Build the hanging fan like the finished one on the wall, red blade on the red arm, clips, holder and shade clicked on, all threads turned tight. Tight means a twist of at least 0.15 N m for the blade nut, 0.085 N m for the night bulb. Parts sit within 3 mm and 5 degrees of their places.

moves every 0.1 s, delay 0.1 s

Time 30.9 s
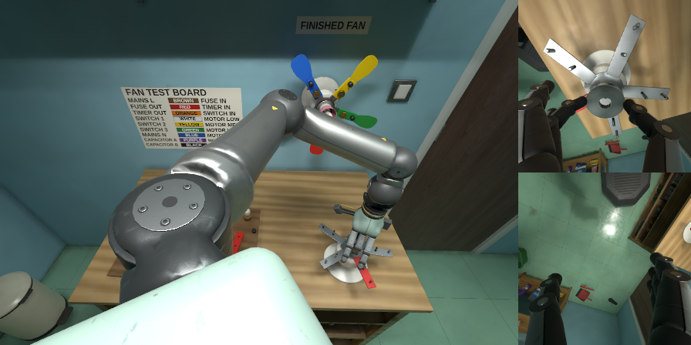C542 R631581221499600499457500590126t500425645i523574647m500574647r477574647e591498158 L573657346500600499546501589054t500537645i523421644m500466647r477421644e508557366 E564542

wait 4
L499500500
L499503501
L499505500
L500505500
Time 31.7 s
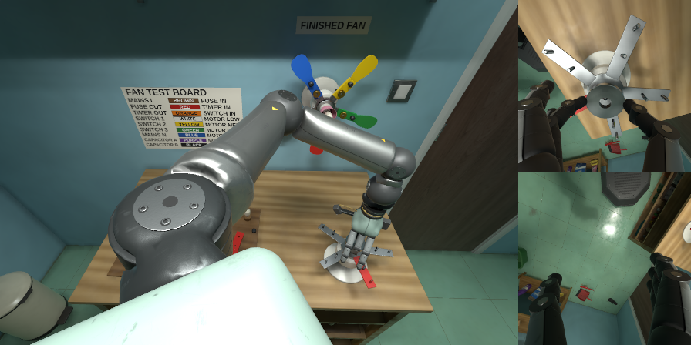C542 R631581221499600499457500590126t500425645i523574647m500574647r477574647e591498158 L573658346499600499546501589054t500537645i523421644m500466647r477421644e508557366 E564542

L500504500
L499504499
L499505499
L499505499
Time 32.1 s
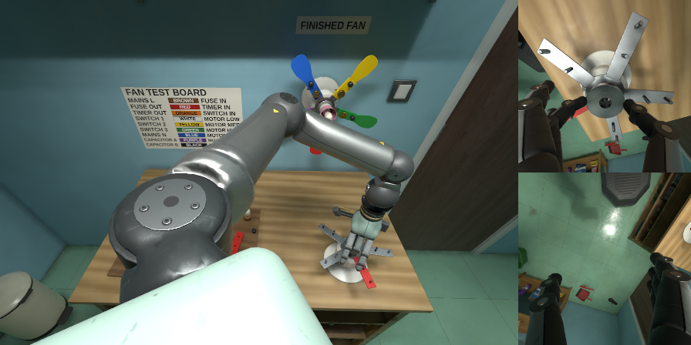C542 R631581221499600499457500590126t500425645i523574647m500574647r477574647e591498158 L573660346499600499546501589054t500537645i523421644m500466647r477421644e509558366 E564542

L499504500
L499504500
L499505499
L499505499
